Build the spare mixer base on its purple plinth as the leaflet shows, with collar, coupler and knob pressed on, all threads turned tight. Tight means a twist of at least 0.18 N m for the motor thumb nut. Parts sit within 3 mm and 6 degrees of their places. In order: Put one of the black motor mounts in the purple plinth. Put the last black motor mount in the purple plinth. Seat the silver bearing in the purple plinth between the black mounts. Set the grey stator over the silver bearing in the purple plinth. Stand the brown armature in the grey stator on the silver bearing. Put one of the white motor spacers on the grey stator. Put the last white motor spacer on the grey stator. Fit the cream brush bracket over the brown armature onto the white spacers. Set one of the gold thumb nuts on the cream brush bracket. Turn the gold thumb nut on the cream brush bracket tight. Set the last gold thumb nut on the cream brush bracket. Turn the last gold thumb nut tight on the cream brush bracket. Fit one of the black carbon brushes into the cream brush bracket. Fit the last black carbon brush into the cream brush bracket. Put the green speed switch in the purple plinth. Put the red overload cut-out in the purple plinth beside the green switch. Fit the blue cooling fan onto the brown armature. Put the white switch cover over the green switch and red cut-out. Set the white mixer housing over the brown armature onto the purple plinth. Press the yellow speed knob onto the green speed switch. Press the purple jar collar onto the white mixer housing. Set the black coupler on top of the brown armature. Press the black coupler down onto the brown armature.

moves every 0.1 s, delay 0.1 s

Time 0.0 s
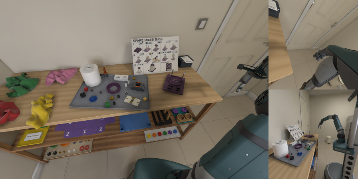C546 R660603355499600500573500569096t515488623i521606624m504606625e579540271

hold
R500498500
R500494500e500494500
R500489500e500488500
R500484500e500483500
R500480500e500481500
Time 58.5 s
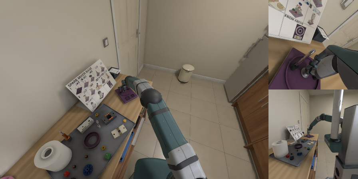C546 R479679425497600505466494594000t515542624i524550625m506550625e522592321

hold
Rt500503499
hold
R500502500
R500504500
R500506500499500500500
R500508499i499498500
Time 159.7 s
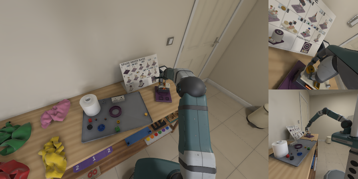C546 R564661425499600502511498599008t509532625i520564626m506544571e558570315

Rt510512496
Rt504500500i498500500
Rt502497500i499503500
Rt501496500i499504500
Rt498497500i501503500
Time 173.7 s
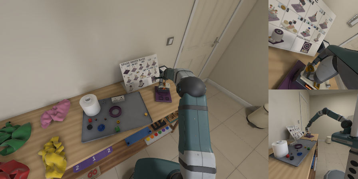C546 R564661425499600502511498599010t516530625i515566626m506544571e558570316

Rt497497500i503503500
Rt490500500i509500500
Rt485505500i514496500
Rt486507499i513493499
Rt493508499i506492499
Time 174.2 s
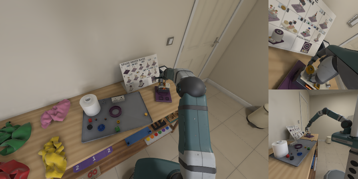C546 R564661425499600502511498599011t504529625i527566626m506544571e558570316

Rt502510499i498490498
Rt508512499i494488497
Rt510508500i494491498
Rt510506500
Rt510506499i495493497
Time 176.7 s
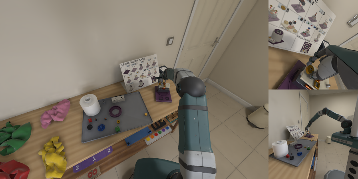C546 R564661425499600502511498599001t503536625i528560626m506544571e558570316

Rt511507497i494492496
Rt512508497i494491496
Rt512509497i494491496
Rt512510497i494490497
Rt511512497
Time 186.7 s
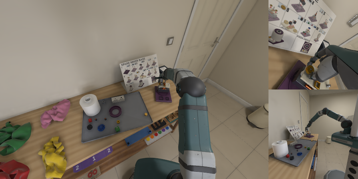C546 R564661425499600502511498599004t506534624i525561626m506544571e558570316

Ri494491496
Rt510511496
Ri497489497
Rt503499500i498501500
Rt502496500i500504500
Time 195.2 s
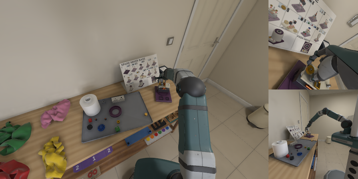C546 R564661425499600502511498599007t499532625i531563625m507545571e558570316

Rt509512499i494488498
Rt510507500i496492498
Ri496494498
Rt510506499i495494497
Rt511506498i494494497
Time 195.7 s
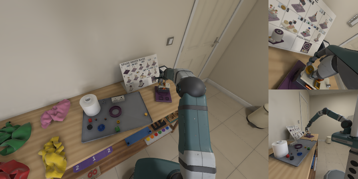C546 R564661425499600502511498599001t503536625i527559625m507545571e558570316

Rt511507497i493493497
Rt512508497i494493497
Rt512509497i494492497
Rt511510497i495491497
Rt510511496
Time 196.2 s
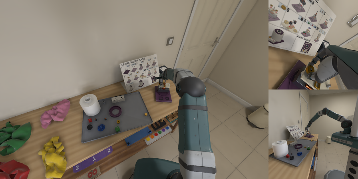C546 R564662425499600502511498599008t510532625i518564625m507545571e558570316

Rt506498500i498502500
Rt505495500i499505500
Rt504495500i499506500
Rt497497500i502504500
Rt489500500i509500500
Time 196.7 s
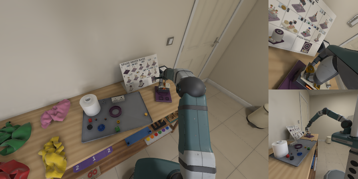C546 R564661425499600502511498599015t517527624i515568625m507545571e558570316

Rt484505500i514495500
Rt486508500i514493500
Rt493509500i506492500
Rt503510499i499491498
Rt509512499i494488497
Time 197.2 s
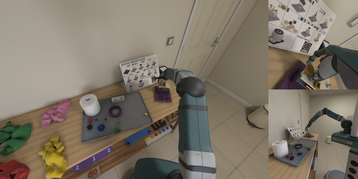C546 R564661425499600502511498599005t499534625i531562626m507545571e558570316

Rt511507500
Rt509505499i495493498
Rt509505499i495494498
Rt510506498i494494497
Rt512506498i494494497
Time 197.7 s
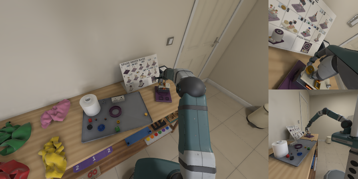C546 R564661425499600502511498599001t502536624i526560625m507545571e558570316

Rt513507498i494494497
Rt514508497i494493497
Rt514509497i495492497
hold
Rt510498501i497502501
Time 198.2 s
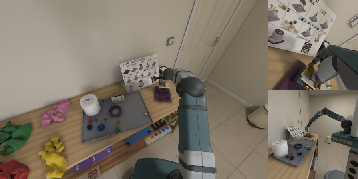C546 R564662425499600502511498599007t507532624i518563625m507545571e558570316

Rt509496501i497505501
Rt507495500i497506500
Rt501497500i500504500
Rt493498500i507501500
Rt486503500i513497500
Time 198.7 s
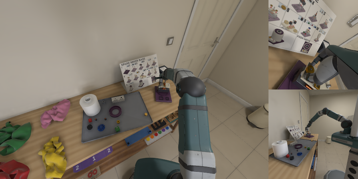C546 R564661425499600502511498599016t516526624i515570626m507545571e558570316

Rt484507500i514493500
Rt490508499i509493499
Rt499510500i502492499
Rt507511499i496489497
Rt509512499i493488497
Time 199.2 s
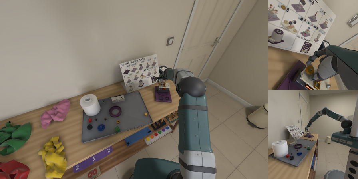C546 R564661425499600502511498599002t500535625i530560625m507545571e558570316

Rt510506499i495492498
Ri495493498
Rt511506499i495493497
Rt512506499i494493497
Rt513507498i493493497
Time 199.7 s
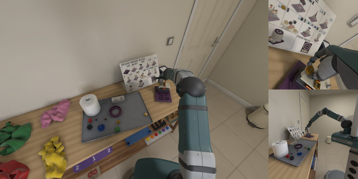C546 R564662425499600502511498599002t502536624i526561625m507545571e558570316

Rt514507498i493493497
Rt515508498i494492497
Rt514509497i496491497
Rt513511497
Rt509508498i499492498
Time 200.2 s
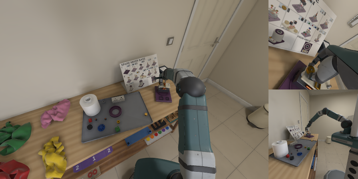C546 R564662425499600502511498599007t508532624i517564625m507545571e558570316

Rt509501499i499500499
Rt508495500i498506500
Rt507495500i498506500
hold
Rt500498500
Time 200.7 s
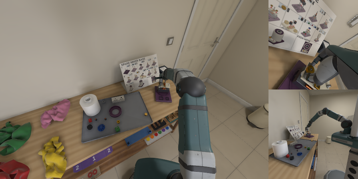C546 R564661425499600502511498599015t516526624i515569625m507545571e558570316

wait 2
Rm500500501
Rt499499500i501499500m500499504
hold
R500500500500498499500t499498500i501500500m500500502
R500500501500493495500
R499501501500489492500
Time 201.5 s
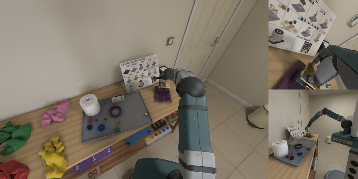C546 R564661425500600502510498599017t515524624i515570625m507544574e558570316

R498501501500487490500
R498500500500487490500
R498500499501487490500
R498500499502487490500
R499500499502487490500
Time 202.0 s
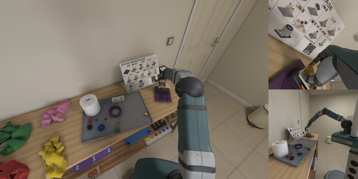C546 R564662425516599504487498599019t515523624i516570625m507544574e557570316

R499501499502487490500
R498501499503487489500
R498500499504488489500
R498500498505488490500
R498501498505489489500
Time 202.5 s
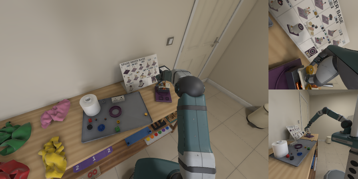C546 R564662425534593515463498593019t515523624i516570625m507544574e555569315

R499501498505489489500
R499501498506489489500
R499501498507490490500
R499501498506492491500
hold
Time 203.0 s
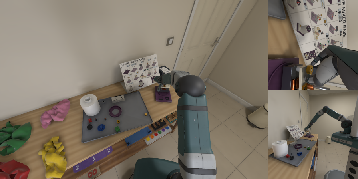C546 R564662425547582533444498583019t515523624i516570625m507544574e554566313

R500501500501499499500
hold
hold
Rt500504501i499495500
hold
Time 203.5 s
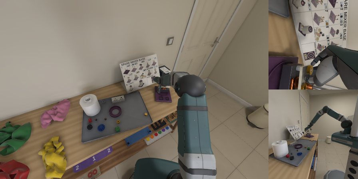C546 R564662425549579537441498581019t515523624i516570625m507544574e554566313

Rt500504500i500495500
Rt500506500i500494500
Ri501494500
Rt501506498i501493498
Rt502515495i503485495m500500497
Rt502523492i504478491
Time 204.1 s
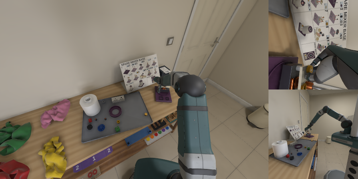C546 R564662425549579537441498581011t515528625i515564626m507544574e554566313

Rt502523492i504478491m500500497
Rt502524492i503477491m500500497
Rm500500497
Rm500500497
Rm500500497
R500499499499501501500
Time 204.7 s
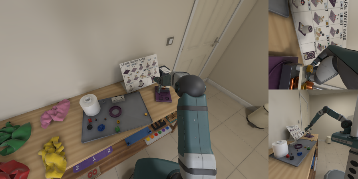C546 R564662425549579537441498581009t514529624i515563625m507544568e554566313

R500498500496505506500t504524492m500500497
R500498501494508510500
R501498501493510511500m500500497
R501498501493511511500
R501498501494512511500
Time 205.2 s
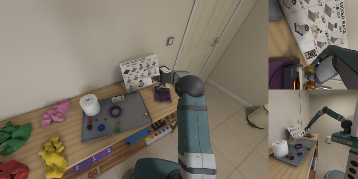C546 R564662425541588524452498588009t514529624i515563625m507544564e555567314

R502498501495512511500
R502499501496512511500t505521493i504481493m499501499
R502499501496513511500t506523492i504479492
R503499501497513511500t506524492i504478492
R503499501498513510500
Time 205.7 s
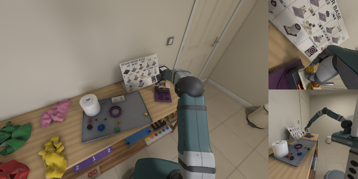C546 R564662425525596508474498597009t513530624i517562625m506545562e556570315

R503499500498513510500t507524492
R503499500498514510500
R503499500499514510500t509524492
R503500500500513510500
R503500500500513509500t512524492
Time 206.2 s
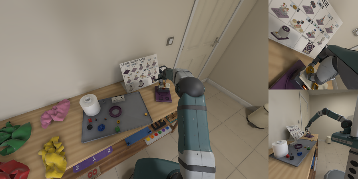C546 R564662425507600502499498600008t510530624i517561625m506545562e557571316

R503500499500511508500
R503500499500507505500
hold
Rt514524492
hold
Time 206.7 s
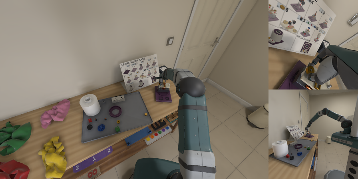C546 R564662425498600502512498599008t510530624i518561625m506545562e558571316

R502500499500501501500t515524491
R502500499501506504500
R503500499501510507500
R504500499501512509500t515524491
R503500499502512509500
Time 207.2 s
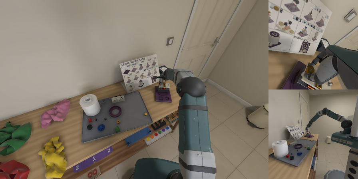C546 R564662425492600504522498598008t511530624i518562625m506545562e558571316

R503500499503511508500
R503500499502510507500
R503500499501506504500
hold
hold
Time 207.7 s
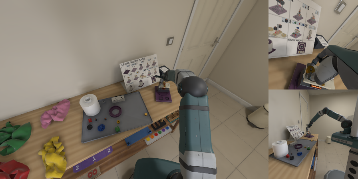C546 R564662425481598509536498593009t511530624i518563626m506545562e558569315

R502500500t511516496i501485495
Rt503504499i500496499
Rt500499500i500502500
Rt501497500i500504500
Rt502494500i500506500m500500501
Rt504493500i499507499m500499505
Rt504495500i498504499m500498507
Rt502498501i498501500m500498508
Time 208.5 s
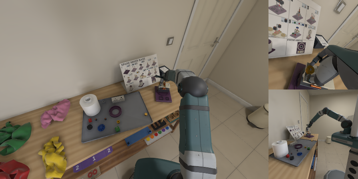C546 R565662425481598509537498593016t512525624i518568626m506545563e559569315

Rt501501500m500500506
Rm500500504
hold
Rm500500502
hold
R500500500500499499500
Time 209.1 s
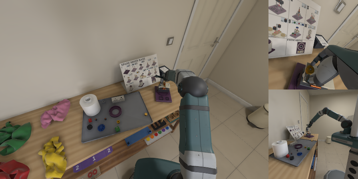C546 R565662425481598509537498593018t515524624i516571626m506543574e559569315

R500500500499494495500
R499499501497489492500i499500500
R498499501497488491500
R498500501498488491500
R498500500498488491500
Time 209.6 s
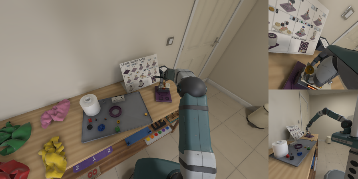C546 R565662425492600504522498598018t515524624i515571626m506543574e558570316

R498500500499490492500
R499500500500494496500
hold
hold
Rt500504501i500494500
hold
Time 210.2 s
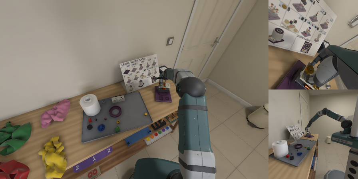C546 R565662425500600502510498600018t515524624i515571626m506543574e558571316

Rt500504500i500493500
Rt500506500i500493500
Ri500493500
Rt500502499i500496499
Rt501508497i502490496m500500498
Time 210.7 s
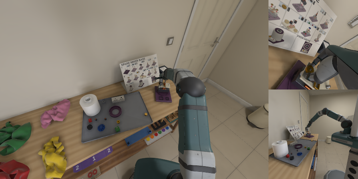C546 R565662425500600502510498600010t515528625i515564627m506543574e558571316

Rt502514495i503485494m500500497
Rt502516495i503483494m500500497
Ri502484495m500500497
Rm500500497
Rm500500497
Rm500500497
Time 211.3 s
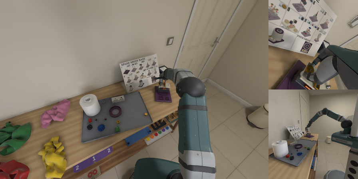C546 R565662425500600502510498600009t515529624i515563626m506544569e558571316

hold
Rm500500497
hold
Rm500500497
hold
hold
Rm500501499
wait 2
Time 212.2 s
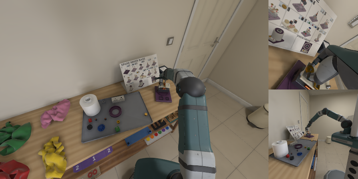C546 R565662425500600502510498600009t515529624i515563626m506544564e558571316

hold
Rt501513496i502488496m500500501
Rt500499500i500501500m500500502
Rt500495500i501505500m500500503
Rt495496500i505503500
Rt489500500i510500500m500500502
Rt486505500i513495500m500500502
Rt489507500i511493500
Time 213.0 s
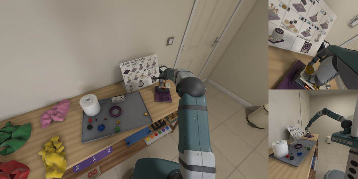C546 R565662425500600502510498600014t507526624i523566626m506545567e558571316

Rt497509500i503491499m500500502
Rt506513499i495488497
Rt512516498i492484495
Rt514509499i493488496
hold
Rt513509498m500500501
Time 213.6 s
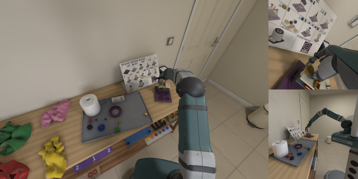C546 R565662425500600502510498600001t503536624i527558626m506545569e558571316

Rt514510497i494487494
Rt515511496i494487494
Ri494487494
Rt517512496i495487494
Rt517513496i495486494
Rt518514496
